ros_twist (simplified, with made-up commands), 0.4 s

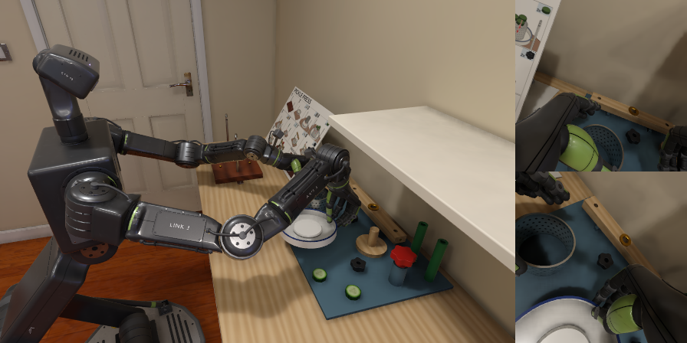R 629 -295 70, -29 -1 -96, 96 6 -29, 0, tips 16 42 123, 21 53 125, 1 51 124, -13 45 120, -27 50 109. L 660 -157 110, 26 -77 -58, -95 -32 1, 96, tips 15 12 123, 21 -106 124, 4 -106 125, -13 -107 122, -28 -104 102. Base. Camera 138 -841 637, 37 79 -50, 90 -43 -1

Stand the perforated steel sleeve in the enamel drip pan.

right_twist: {linear: {x: -0.055, y: -0.002, z: 0.009}, angular: {x: -0.01, y: 0.00, z: -0.12}}
right_gripper: {position: 0.000}
right_thumb: {thumb_x: 0.000, thumb_y: 0.000, thumb_z: 0.000}
right_index: {index_x: 0.002, index_y: -0.003, index_z: -0.002}
right_middle: {middle_x: 0.000, middle_y: 0.000, middle_z: 0.000}
right_ring: {ring_x: 0.001, ring_y: -0.004, ring_z: -0.002}
right_little: {little_x: 0.000, little_y: 0.000, little_z: 0.000}
left_twist: {linear: {x: 0.000, y: 0.000, z: 0.000}, angular: {x: 0.00, y: 0.00, z: 0.00}}
left_gripper: {position: 0.096}
left_thumb: {thumb_x: 0.000, thumb_y: 0.000, thumb_z: 0.000}
left_index: {index_x: 0.000, index_y: 0.000, index_z: 0.000}
left_middle: {middle_x: 0.000, middle_y: 0.000, middle_z: 0.000}
left_ring: {ring_x: 0.000, ring_y: 0.000, ring_z: 0.000}
left_little: {little_x: 0.000, little_y: 0.000, little_z: 0.000}
cmd_vel: {linear: {x: 0.000, y: 0.000}, angular: {z: 0.000}}
